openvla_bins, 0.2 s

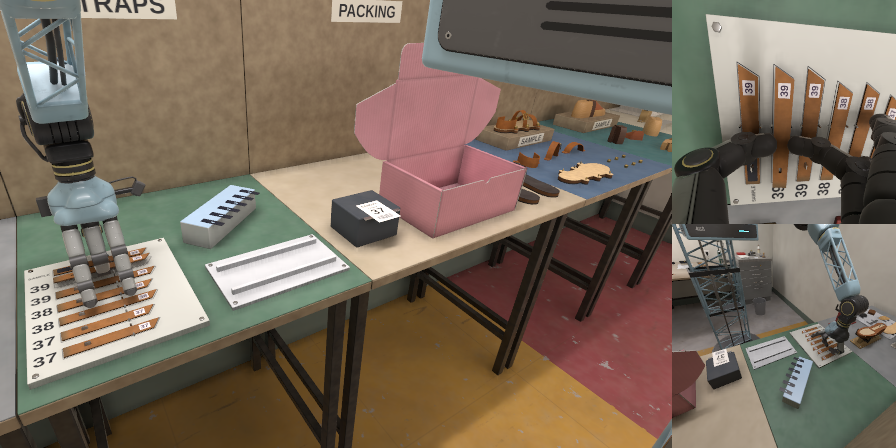R -436 81 777, 2 91 41, 55 34 -76, 11, tips 0 -20 158, 30 110 168, 0 14 160, -30 111 168. Base. Camera 496, 5 -87 -49

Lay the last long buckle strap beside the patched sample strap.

129 131 129 128 128 128 0 128 128 128 128 128 128 128 128 128 128 128 128 128 128 128
